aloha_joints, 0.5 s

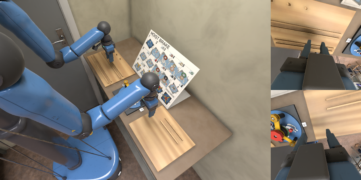R joints 2 4 109 0 -112 -1, 447 -227 118, 0 1 -100, -2 -100 -1, 69. L joints 4 4 106 0 -110 -4, 453 242 106, 0 -1 -100, 1 -100 1, 34. Torso joints 803. Base. Camera 210 -524 790, 30 52 -80, 86 -51 -1
[0.074, 0.070, 1.844, 0.007, -1.916, -0.067, 0.36, 0.036, 0.062, 1.894, 0.008, -1.957, -0.016, 0.73, 0.803, 0.000, 0.000, 0.000]

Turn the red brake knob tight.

[0.074, 0.070, 1.844, 0.006, -1.916, -0.066, 0.36, 0.073, 0.064, 1.889, 0.000, -1.958, -0.080, 0.73, 0.803, 0.000, 0.000, 0.000]
